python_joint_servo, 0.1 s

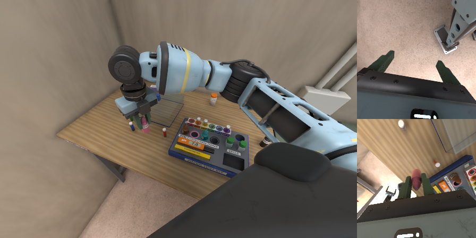R joints 119 21 -79 93 90 -100 -124, 519 -69 946, 0 1 -100, 26 -97 -1, 26. L joints -16 8 -6 66 -55 -1 -156, 1 290 350, 33 -2 -94, -63 -75 -21, 110. Torso joints 365. Base. Camera 200 -39 1268, 62 -33 -71, -48 -88 0
right.servo_j([2.080, 0.373, -1.375, 1.617, 1.563, -1.753, -2.164])
right.gripper.move(0.026)
left.servo_j([-0.277, 0.148, -0.098, 1.157, -0.964, -0.009, -2.725])
left.gripper.move(0.110)
torso.move(0.365)
base.move(0.000, 0.000, 0.000)

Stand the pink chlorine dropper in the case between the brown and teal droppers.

right.servo_j([2.100, 0.517, -1.358, 1.756, 1.612, -1.782, -2.136])
right.gripper.move(0.023)
left.servo_j([-0.280, 0.152, -0.104, 1.164, -0.961, -0.014, -2.722])
torso.move(0.363)
